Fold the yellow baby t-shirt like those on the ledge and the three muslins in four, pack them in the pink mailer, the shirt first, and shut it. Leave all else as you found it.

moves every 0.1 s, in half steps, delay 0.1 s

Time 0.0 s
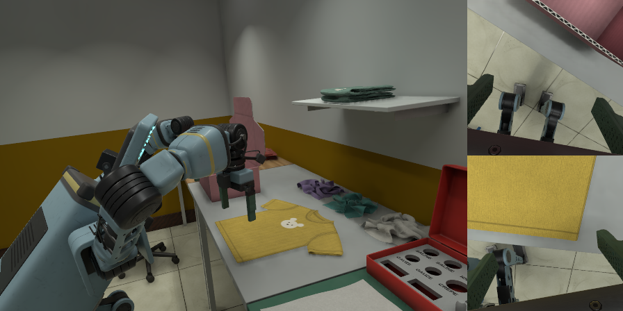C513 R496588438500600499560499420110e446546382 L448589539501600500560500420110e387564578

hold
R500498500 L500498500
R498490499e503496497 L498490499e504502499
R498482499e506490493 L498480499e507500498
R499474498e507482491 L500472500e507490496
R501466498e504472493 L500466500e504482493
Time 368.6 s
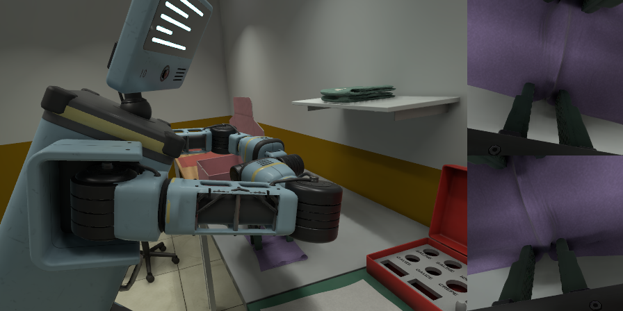C513 R507615441507600502530500405021e529554367 L530615448494600498470500595021e487546509

hold
hold
R501508498500500500496 L501506502500500500496
hold
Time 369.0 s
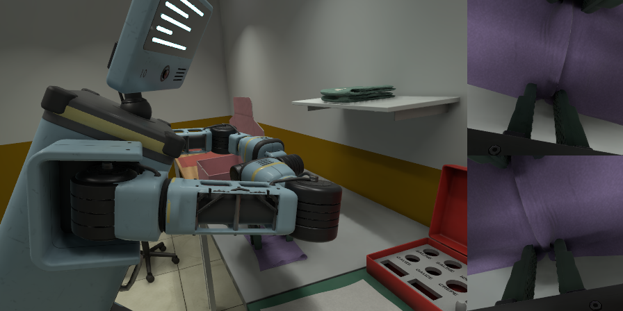C513 R506615441507600502530500405018e529554367 L530615448494600498470500595017e487546509

hold
hold
R499508498499500502494 L502506501501500502496
hold
L500506500500500500500
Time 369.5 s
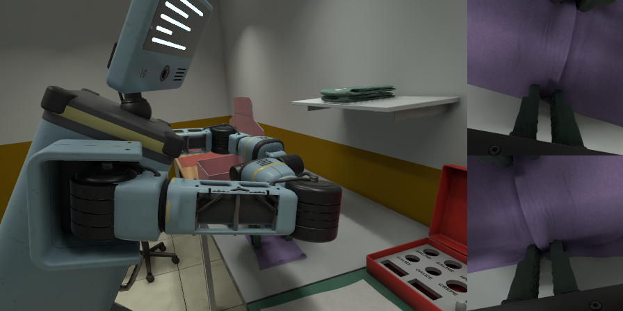C513 R506615441507600502530500405014e529554367 L530615448494600498470500595013e487546509

L499506502
R501508498498500501493 L499506502500500500493
R501508498498500501493 L499506502499500502493
R499508498499500502495 L502506501500500500495
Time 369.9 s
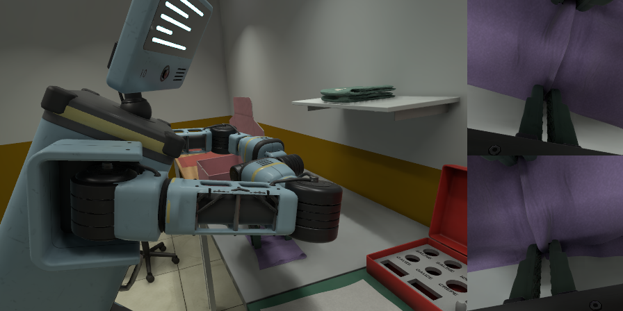C513 R506615441507600502530500405010e529554367 L530615448494600498470500595003e487546509

R501508498499500502495
R501510498
R501508498
hold
hold
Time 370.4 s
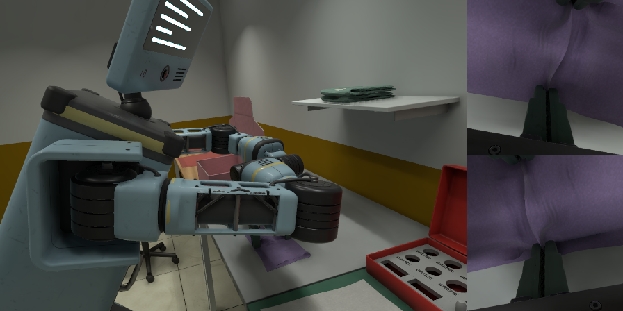C513 R506615441506600502530500405003e529554367 L530615448495600498470500595002e487546509

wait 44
R501498498500498500500 L501496502499496502500
R501486498500496500500 L499484502499494502500
R501474498500496500500 L499472502e501478502
R501464498500496500500 L499464502500496500500
R501460498500496500500 L499460502
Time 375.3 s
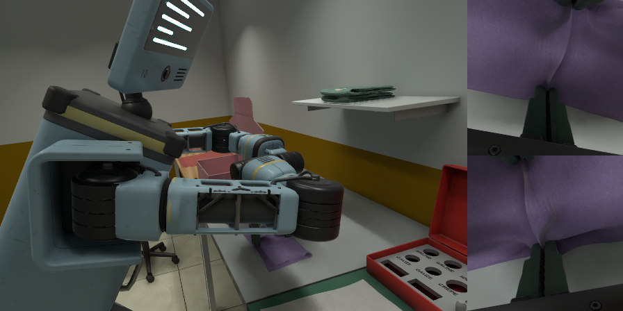C513 R506612440506600502532500405003e529553366 L530612448494600498468500595002e487544510

R502458499500496500500 L499458502499496502500
R501460498500496500500 L499460502
R501462498e503474497 L500462500502496501500
R501468498500498500500e502476499 L500468500
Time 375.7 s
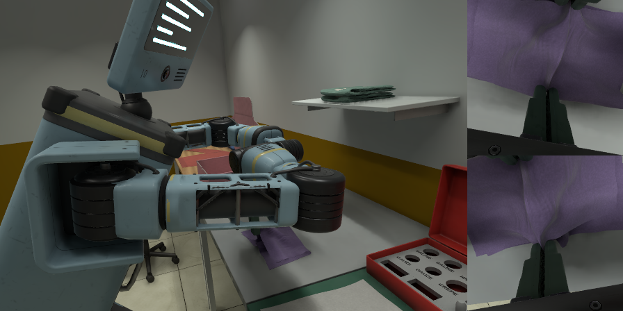C513 R507603440506600503535500406003e530548366 L530603449493600497465500594002e487539511

R501474498500498500500e502482499 L500476500500498500500
R500488500 L499488502
hold
hold
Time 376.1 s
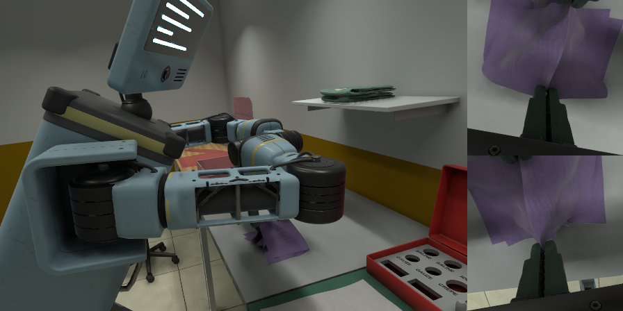C513 R507598440506600503536500407003e530544366 L530598449494600498463500593002e487537511

hold
hold
R500500500
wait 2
R500510500500506500500 L501512498500508500500
R499522502500514500500 L501522498500514500500
R499532502 L501532498500510500500
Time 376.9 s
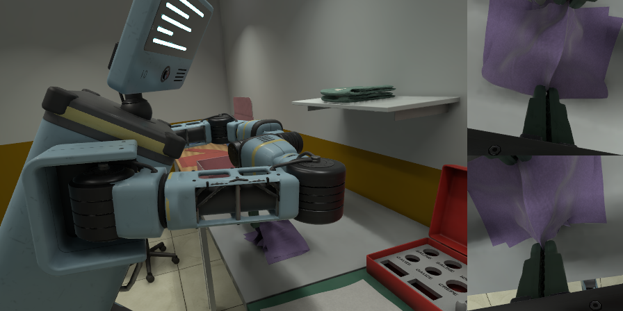C513 R507599440506600502533500406003e530545366 L530600448493600498467500594002e487537511

R499536502 L501538498
R499540502 L501540498e501516496
R499538502 L501536498e502512494
R499532502 L501530498
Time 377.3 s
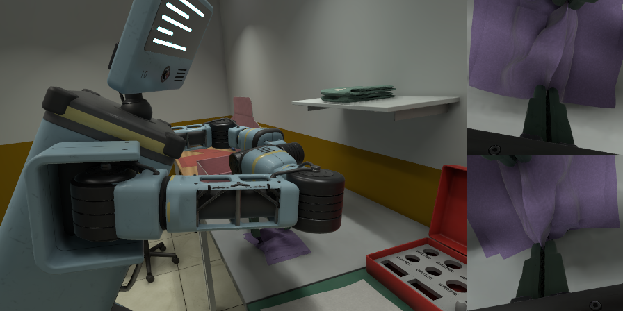C513 R507607440506600502531500405003e530549366 L530607448493600498470500595002e487541510

R499524502500500500520 L500526500
L500518500
R500502500500500500533 L500512500
R500494500
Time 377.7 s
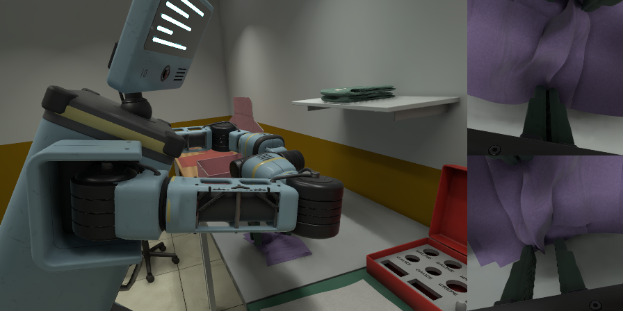C513 R506611441506600502531500405029e529552367 L530612448494600498470500595002e487544509

R500490500500500500528
R500486500
R500488500
R500492500
